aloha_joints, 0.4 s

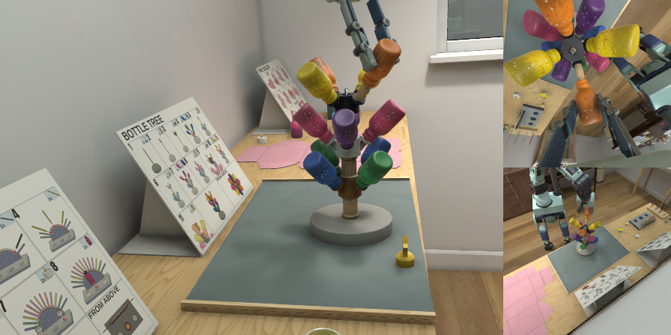R joints -26 28 5 79 18 89 53, 388 317 373, -40 17 -90, -41 -91 1, 43. Torso joints 414. Base. Camera 58 1218 458, 55 -79 -28, -83 -55 -8
[-0.460, 0.480, 0.086, 1.381, 0.323, 1.553, 0.919, 0.31, 0.414, 0.000, 0.000, 0.000]

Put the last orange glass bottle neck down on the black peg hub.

[-0.438, 0.527, 0.078, 1.376, 0.314, 1.523, 0.879, 0.24, 0.414, 0.000, 0.000, 0.000]
